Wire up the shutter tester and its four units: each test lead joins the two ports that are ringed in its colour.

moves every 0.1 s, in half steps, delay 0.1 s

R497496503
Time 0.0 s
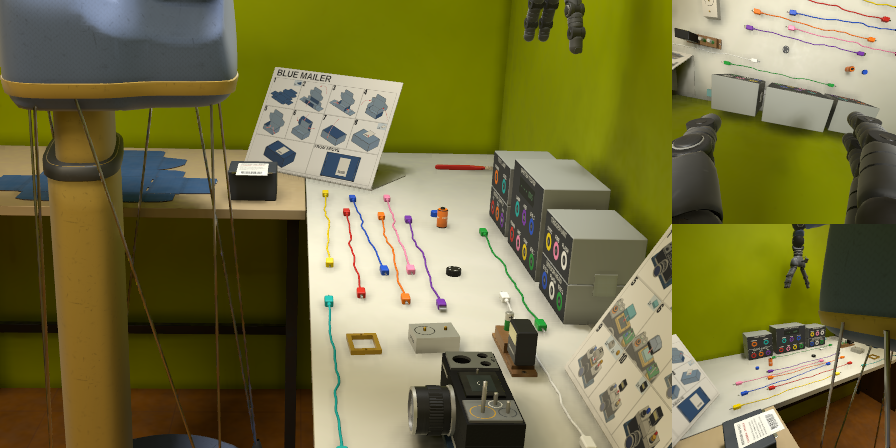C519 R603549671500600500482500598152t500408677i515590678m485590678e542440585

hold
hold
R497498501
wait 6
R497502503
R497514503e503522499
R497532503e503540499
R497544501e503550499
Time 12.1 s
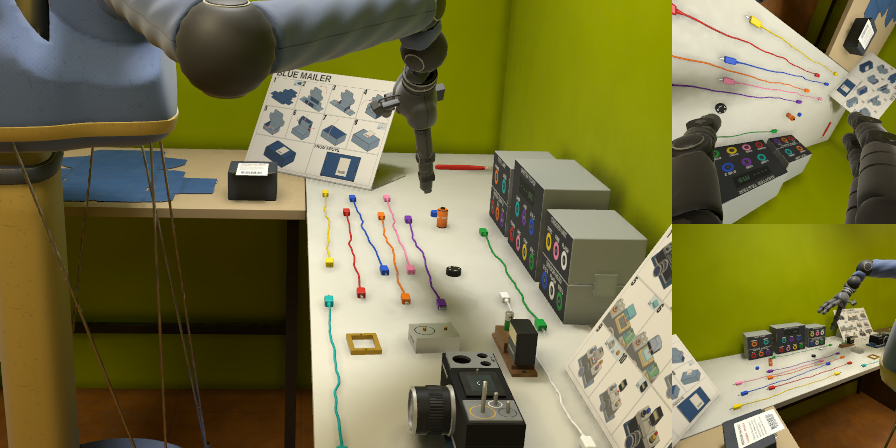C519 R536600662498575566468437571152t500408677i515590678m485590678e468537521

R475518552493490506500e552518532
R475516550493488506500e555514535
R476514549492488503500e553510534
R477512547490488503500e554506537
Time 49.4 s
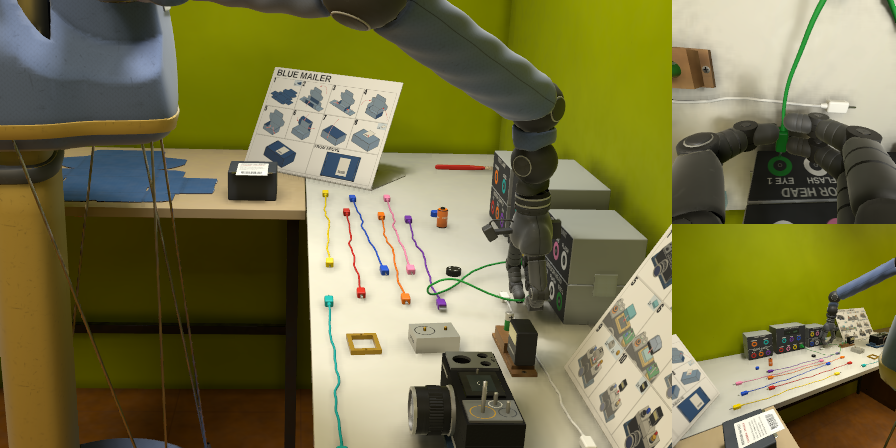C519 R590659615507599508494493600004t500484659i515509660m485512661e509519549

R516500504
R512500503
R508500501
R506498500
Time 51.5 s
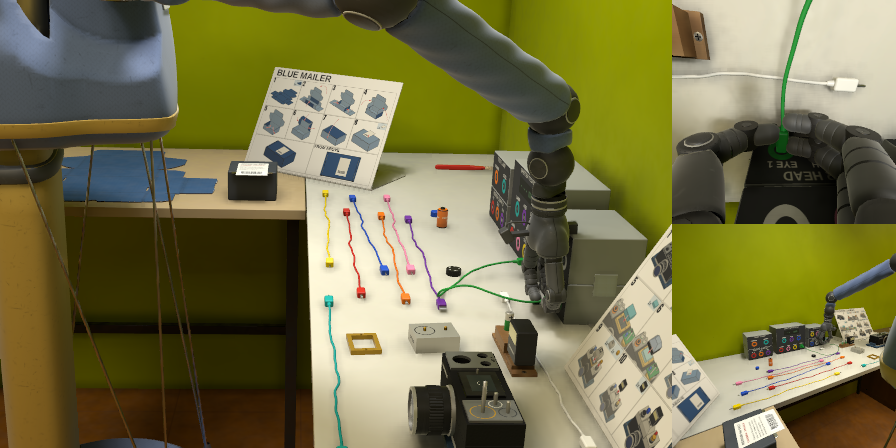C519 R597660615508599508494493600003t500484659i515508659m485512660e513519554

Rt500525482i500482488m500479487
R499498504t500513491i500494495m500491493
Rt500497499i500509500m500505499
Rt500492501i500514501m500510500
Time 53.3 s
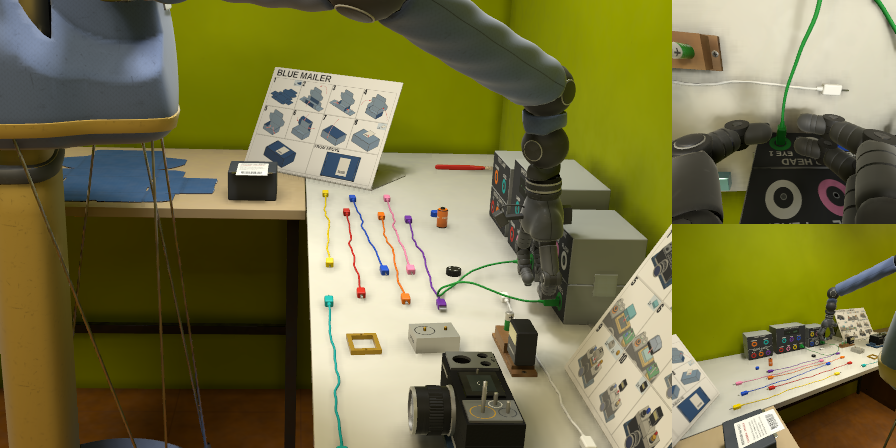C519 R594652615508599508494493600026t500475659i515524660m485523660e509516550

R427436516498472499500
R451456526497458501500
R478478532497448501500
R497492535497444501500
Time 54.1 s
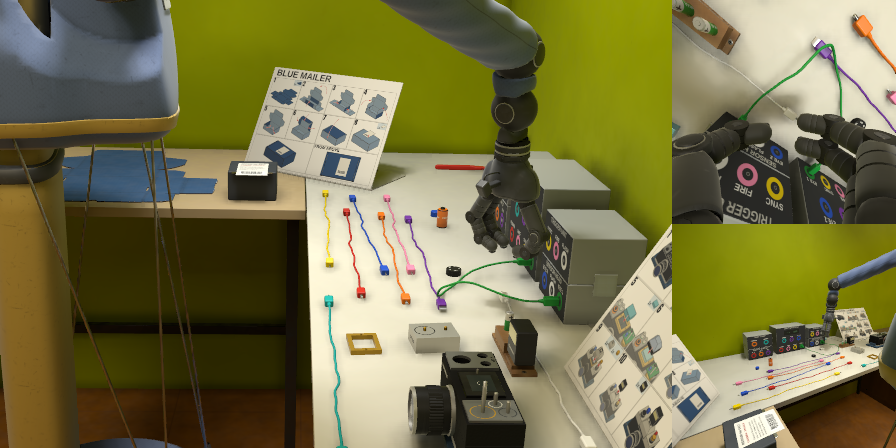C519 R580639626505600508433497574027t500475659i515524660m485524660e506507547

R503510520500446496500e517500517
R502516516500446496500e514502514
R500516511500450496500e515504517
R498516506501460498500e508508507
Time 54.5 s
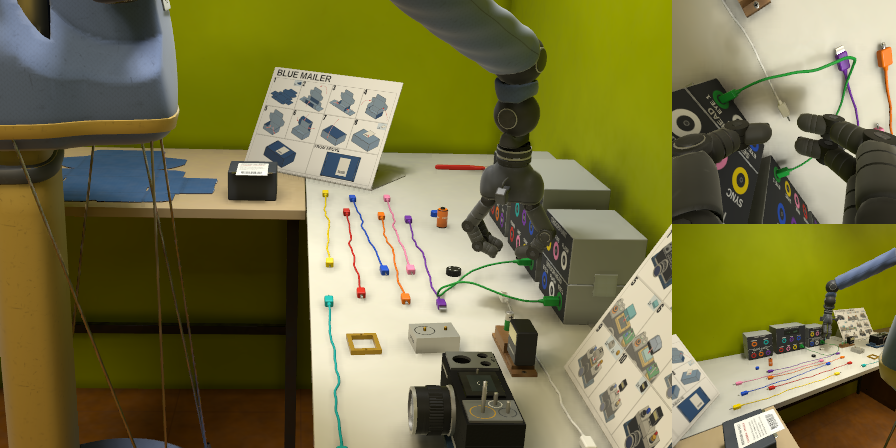C519 R581642629504599510409499541027t500475659i515524660m485524660e510506551

R497512503501472498500e505518504
Re501516498
hold
R497498501500500500500
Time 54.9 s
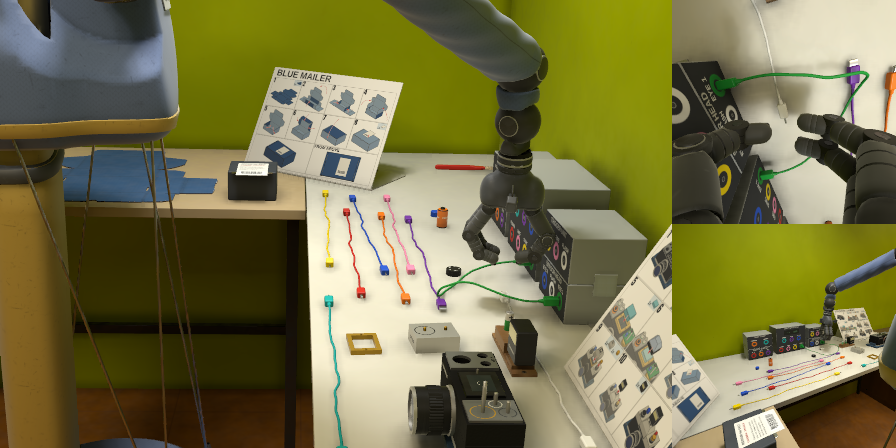C519 R581645630503599511403500525027t500475659i515524660m485524660e510508552

hold
hold
R497510501500502500500
R497528501500506500500
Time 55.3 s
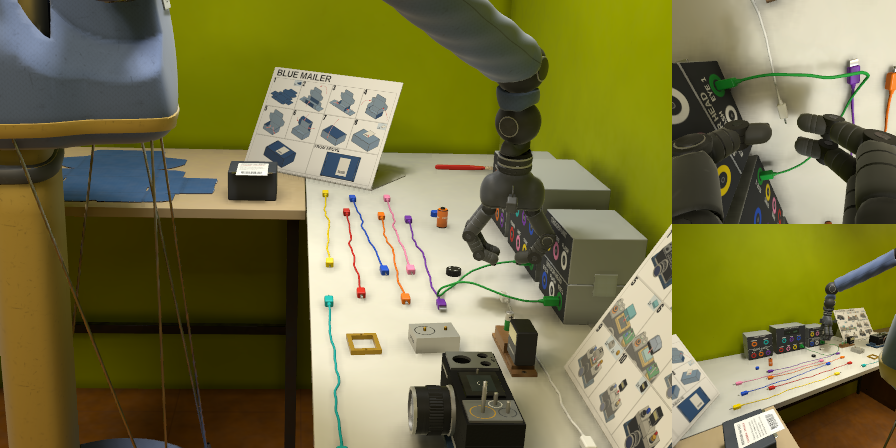C519 R581645630503599511403500525027t500475659i515524660m485524660e511508552

R500548500500508500500
R500562500501508498500
R500560500501508498500
R497550501
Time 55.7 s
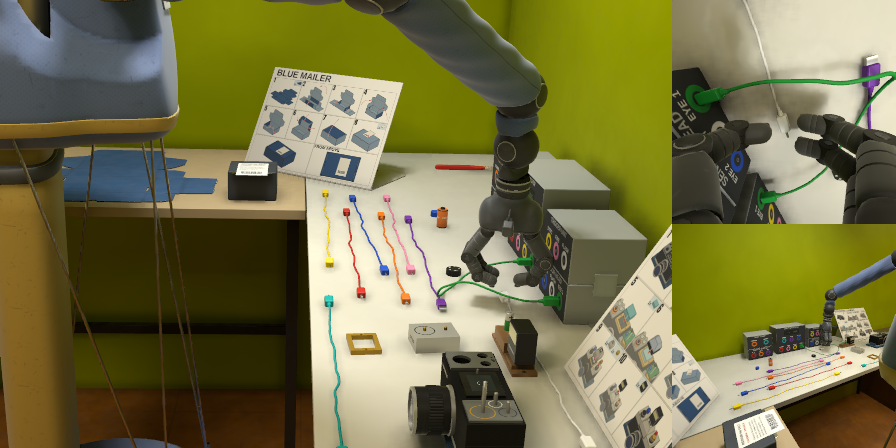C519 R581655630503599511404500529027t500475659i515524660m485524660e512514554

R497536503
R497524501e509510510
R497510501e508504507
Re501506503
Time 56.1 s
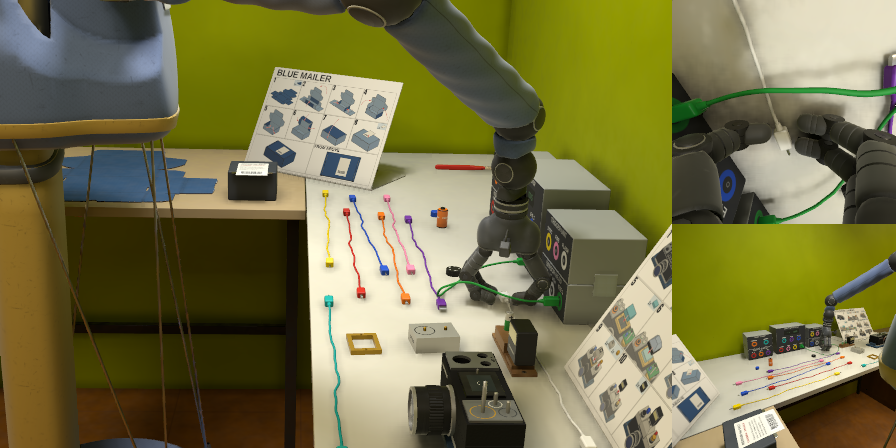C519 R581665630503599511405500531026t500475659i515523659m485524660e514518556

hold
Ri500501502
Rt500505500i500498502m500495500
Ri500497502
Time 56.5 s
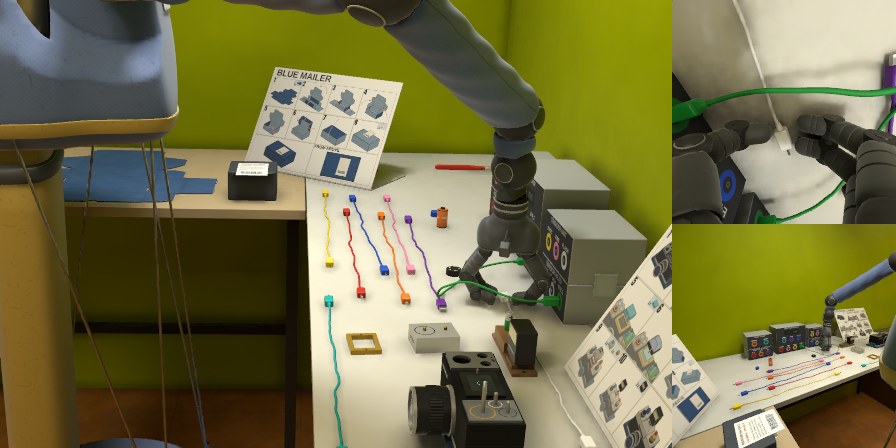C519 R581665630504599511405500531026t500475659i515523659m485524660e514518556

R499498504t500505500m500495500
Rt500503500i500497502m500494500
Rt500503500i500496501m500494500
Rt500498500i500496501m500498500
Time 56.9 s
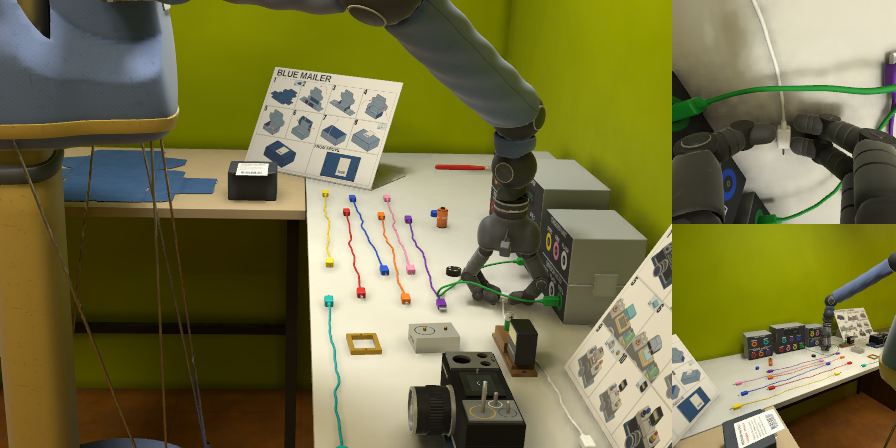C519 R581665630504599511405500531015t500480659i515519659m485517661e514518556

Ri500496501m500501499
Ri500496501
Ri500496501
Ri500496501
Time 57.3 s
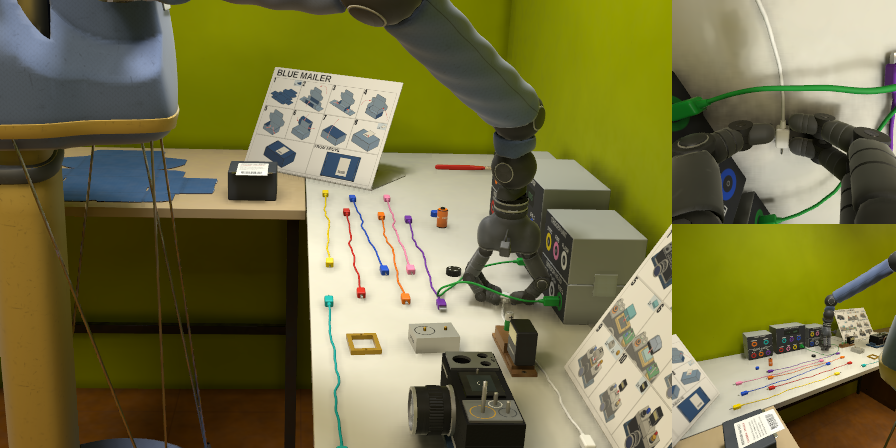C519 R581665630504599511405500531014t500478659i515514659m485517660e514518556

Ri500496501
Ri500496501
Rt500502500i500499501
Rt500507497i500498499m500495498
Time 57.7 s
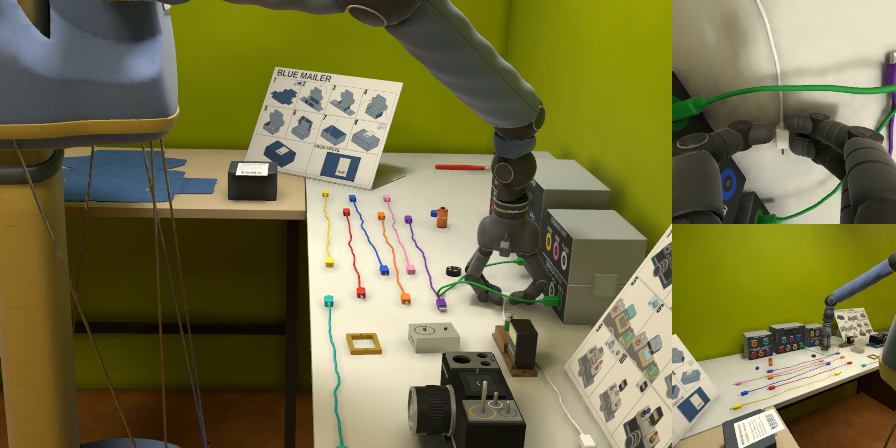C519 R581665630504599511405500531012t500478659i515509659m485517660e514518556

Rt500513494i500494496m500491496
Rt500516491i500490494m500487494
hold
Rt500513493i500491495m500489495
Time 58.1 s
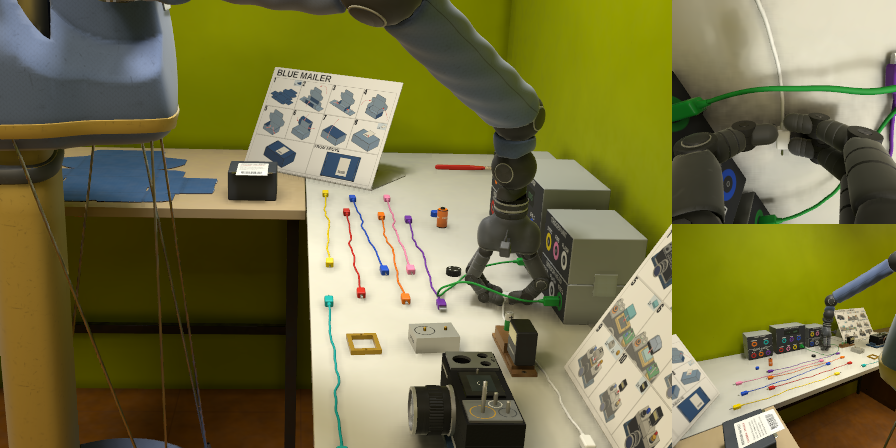C519 R581665630504599511405500531007t500482658i515509659m485515659e514518556

Rt500514493i500489495m500488495
R497496501t500511494i500492496m500491496
R497488501
R497476503t500511495i500492497m500491496
R496456511
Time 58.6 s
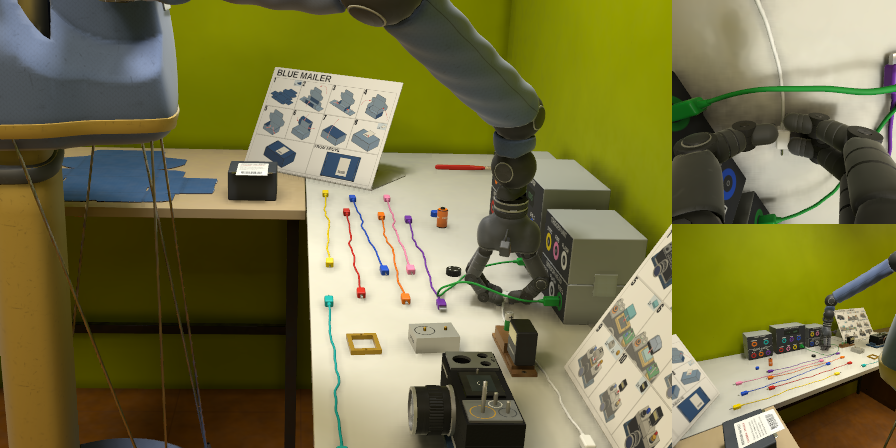C519 R581665630504599511405500531007t500482658i515509659m485515660e514518555

R495440524501502498500i500492496
R493436555503504497500
R489440582508506497500e510484513
R487444596508508497500t500511494i500491495e516486519
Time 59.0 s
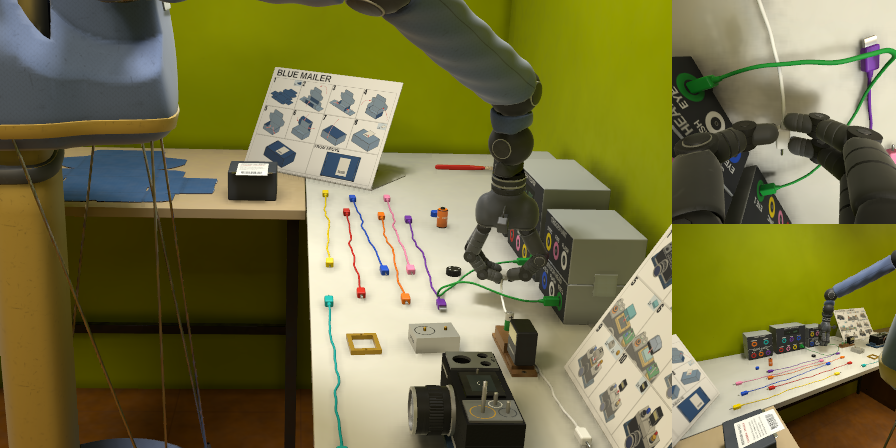C519 R581653636505599513405501533007t500482659i515509660m485516660e513514554

R486446598508508497500e519486523
R485448597510506497500e520490525
R487446596510506496500e517490522
R485448595510508496500e519492527
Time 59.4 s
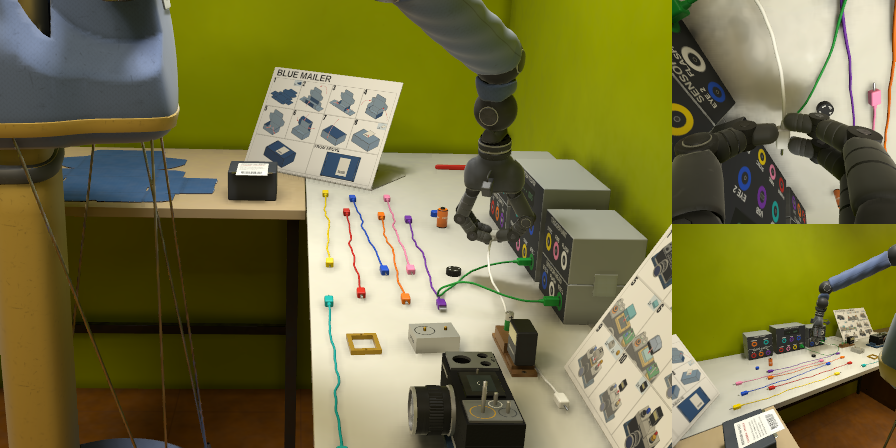C519 R578643655509598517407502538007t500482659i515509660m485516660e517510559

R485444597509508495500
R488442599509508493500
R486448598509506495500
R485448595509506495500e524486538
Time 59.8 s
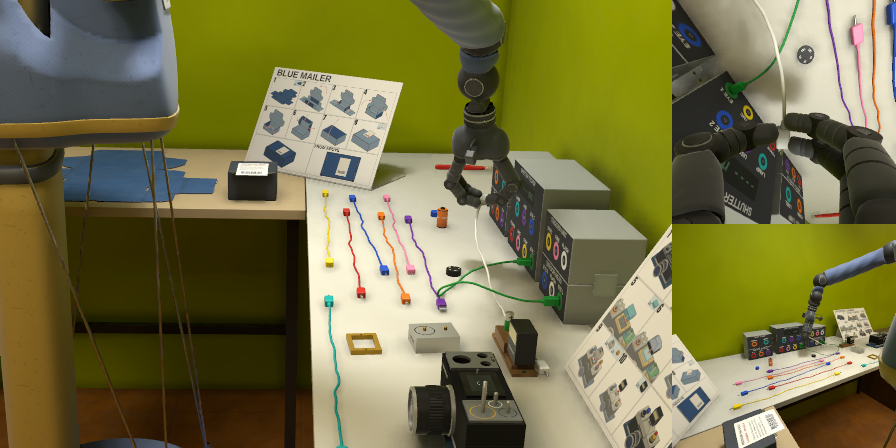C519 R576630679515596524410503544007t500482659i515509660m485516660e522507566

R485446597510506496500e524482542
R485446597510508496500e525488545
R486446598509508493500e525488545
R485446597509506493500e526484554
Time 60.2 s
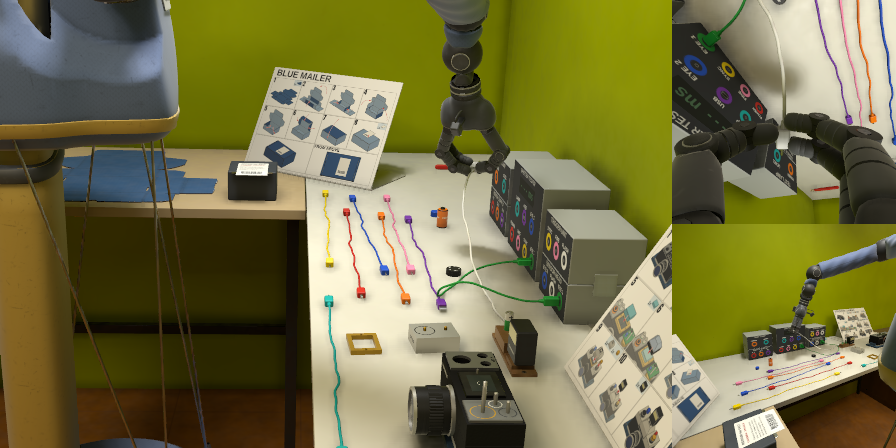C519 R573619700520594529413503549007t500482659i515509660m485516660e528503576

R485446597509506495500
R485446597509508495500
R486446598509508493500
R485446597507508492500e524480564
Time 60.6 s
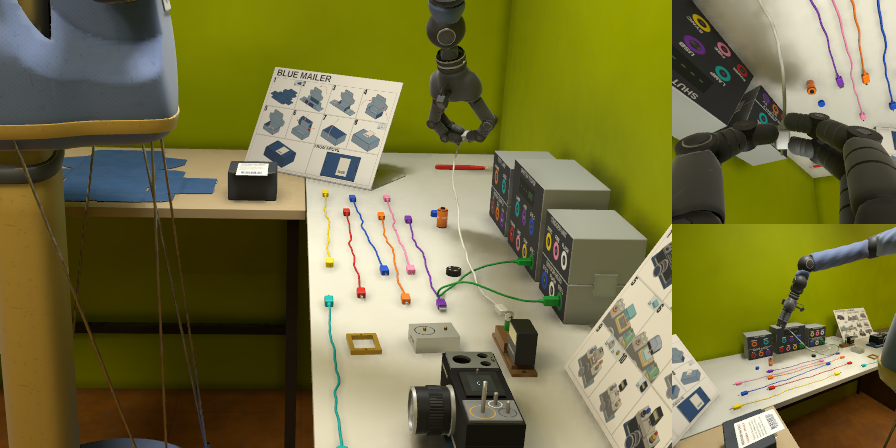C519 R571608721525591534416504554007t500482659i515509660m485516660e534499590

R481448596507508492500e523474572
R463452593507510494500e521472577
R441460582505516493500
R418474560502520494500t500512493m500490495
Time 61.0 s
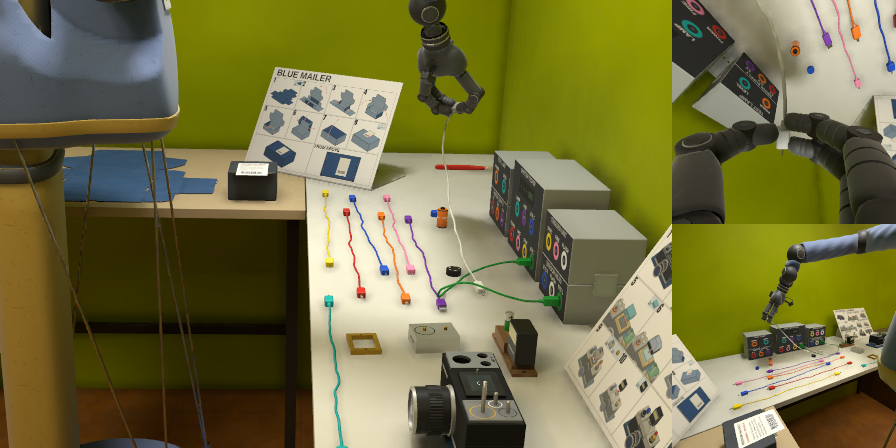C519 R566597742532587537420505560007t500482659i515509660m485516660e539493607

R400486540500522496500t500513492i500489494m500488494
R390494527499522497500t500515492i500488494m500487494e508466603
R385498523496524499500t500515491i500488493m500487493e504456618
R385500523496524499500i500488493e498456633
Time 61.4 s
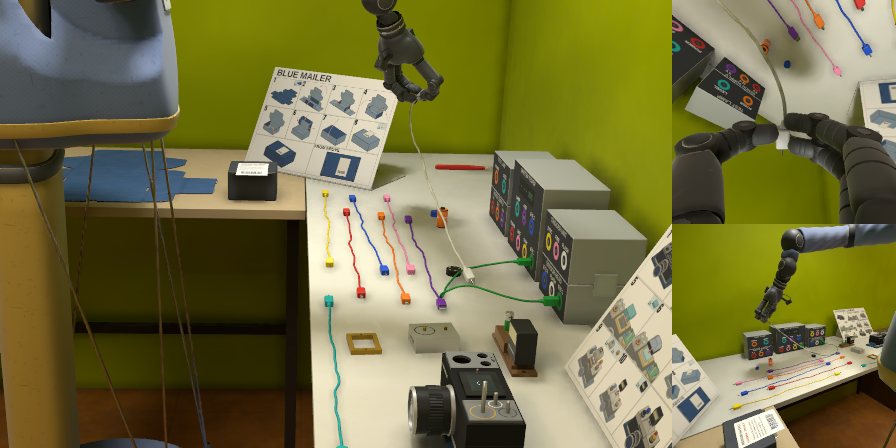C519 R546593752541586531431507572007t500483659i515509660m485515660e542485628

R389502518496524500500t500516491e487448639
R405510494493526501500e469418632
R429520461492528503500e462418599
R474528429491522505500e485466516
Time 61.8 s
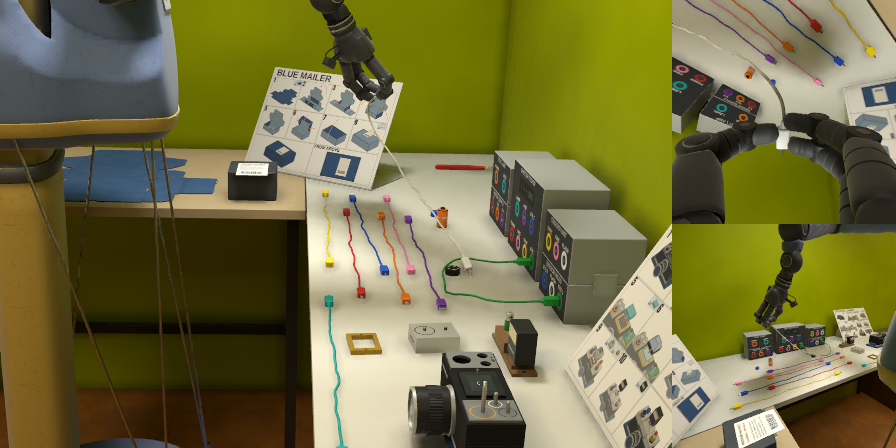C519 R524595754546586521446509584007t500483659i515509660m485515660e539471658

R518532408491516507500e511512440
R539536397492512510500t500514492i500489494m500488494e518530402
R543536399493512508500t500513493i500490495m500489495e517530395
R540536402493512508500t500511494i500491496m500490496e512532390
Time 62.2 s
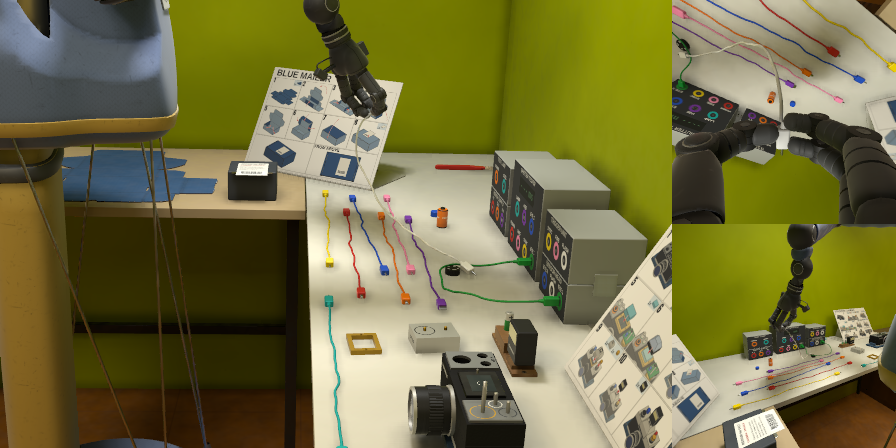C519 R524602735545589510457511590007t500483659i515509660m485515660e538469652

R537534403493512508500i500491495e506534388
R540534402493512508500m500490495e501536384
R544536397493512506500e495534379
R545538393495512507500e486536378
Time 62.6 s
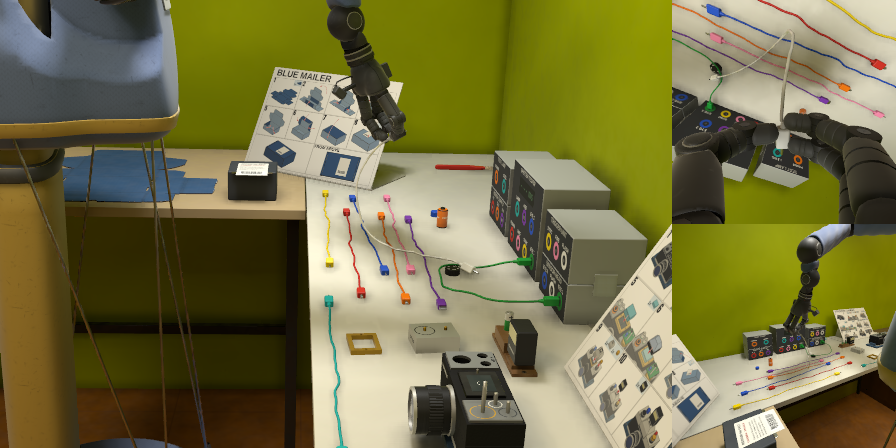C519 R534610713540592503464513592007t500483659i515509660m485516661e540476628

R544536395494512509500
R543536394493514508500
R543536394493514508500t500512493i500490494m500489494e475536397
R544536397495512507500t500512494i500491495m500490495e467530399
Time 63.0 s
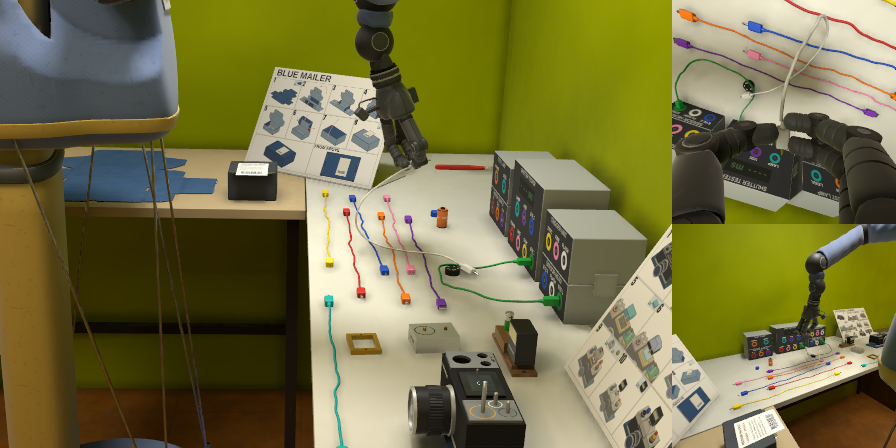C519 R544619688534594495472515595007t500483659i515509660m485516661e536483603

R544536397495512507500t500512493i500490495m500489495e465530400
R543536394494512509500e465534410
R544536395494512509500e463534414
R544536397495512507500m500490495e463536420
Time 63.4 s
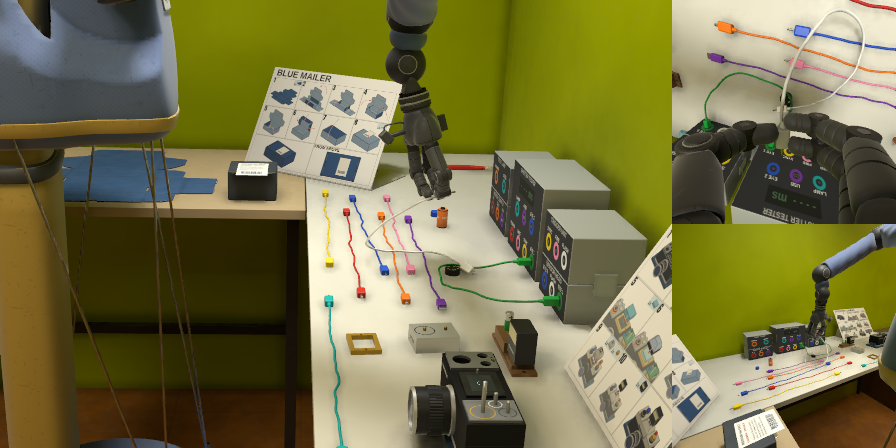C519 R554628665527596489480517597007t500483659i515509660m485515661e529490582

R542536396495512507500m500489494e461556420
R544534397495512507500t500514492i500489494m500488494e461556426
R545538399496512509500t500515491i500488493m500487493e467542443
R550544419497512507500t500516491i500487493m500486493e486530475
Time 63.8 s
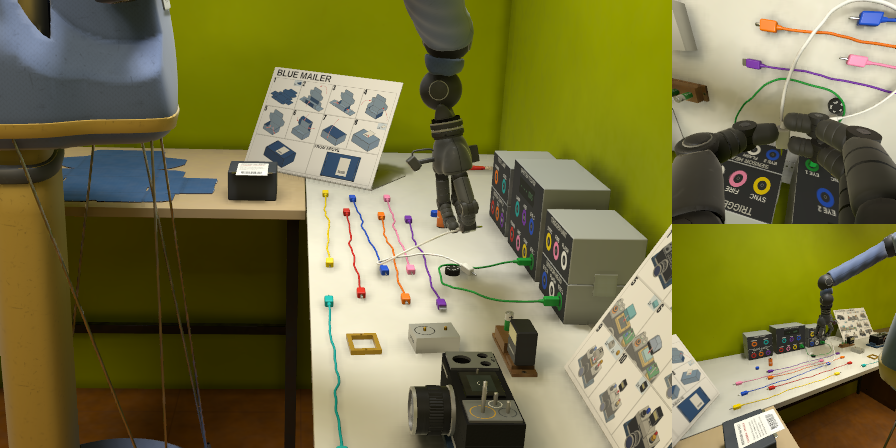C519 R564637641519597484488518598007t500483659i515509660m485515661e520500565

R552550439495512507500
R554552468495510507500
R551554490498508506500e528548533
R551546501499506502500
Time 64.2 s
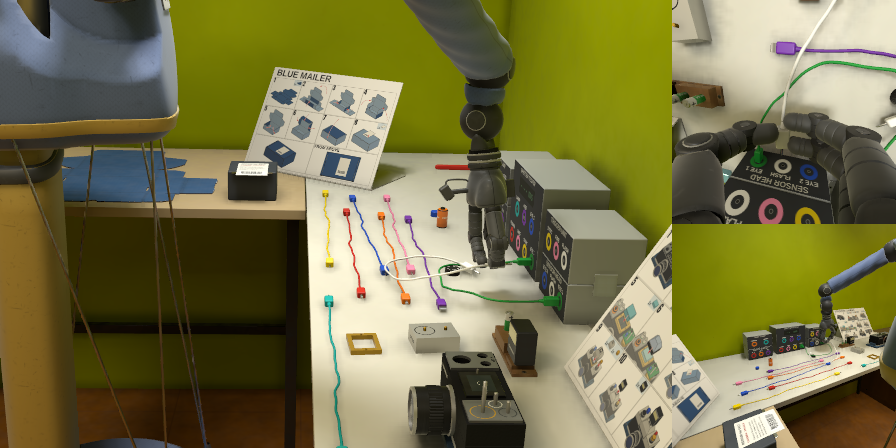C519 R576648627511597481495520598007t500483659i515508660m485515661e521506565

R548536504499504502500
R542522504e519536527
R531512504t500515491i500488493m500487493e506542507
R516502502t500513492i500489494m500488494e502530501
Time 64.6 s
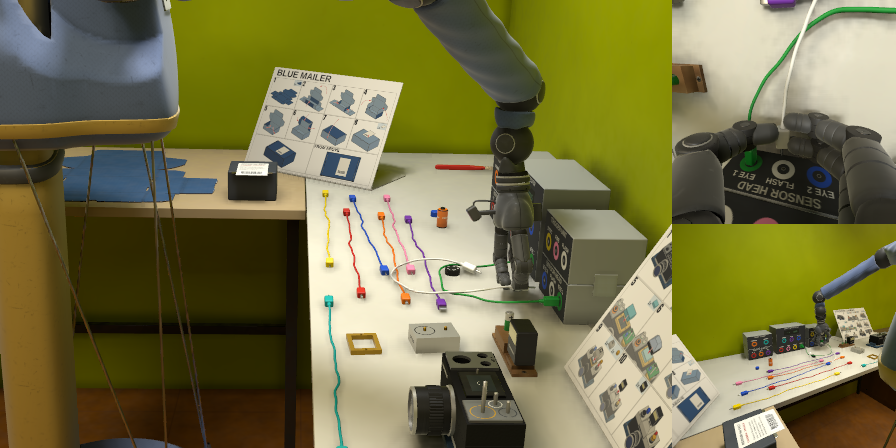C519 R587657627507598479498521598007t500483659i515508660m485515661e526514572

Rt500512493i500491495m500490495
hold
hold
hold
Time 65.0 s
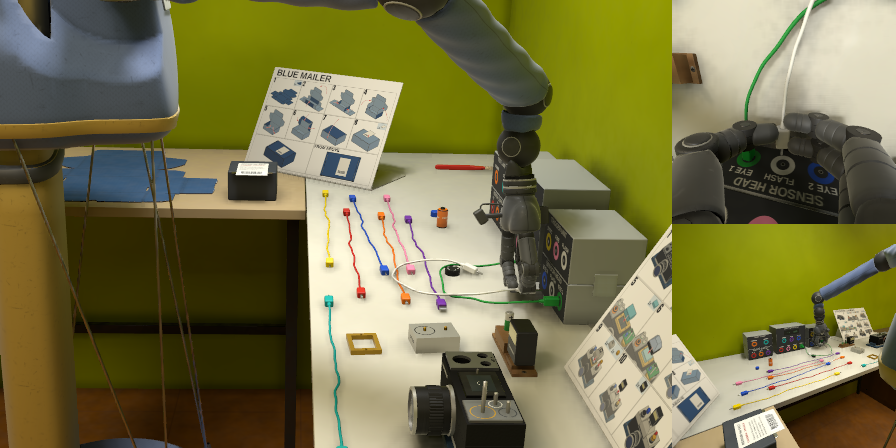C519 R589658627508598480498521598007t500483659i515509660m485515661e526517572

hold
hold
R506496502500498500500
R514496503500496500500
